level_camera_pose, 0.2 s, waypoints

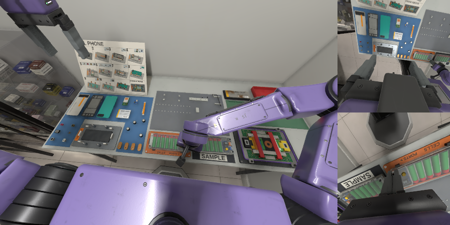R 83 536 136, 0 100 0, -94 0 33, 5. L -300 185 327, 0 100 0, 99 0 -12, 94. Base. Head 7 58. Camera 1383, 0 85 53, 100 0 0
R521634284500600500406500533005 L425546332500600500599500488094 B500500500 E500500

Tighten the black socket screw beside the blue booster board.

R521634284500600500442500581000
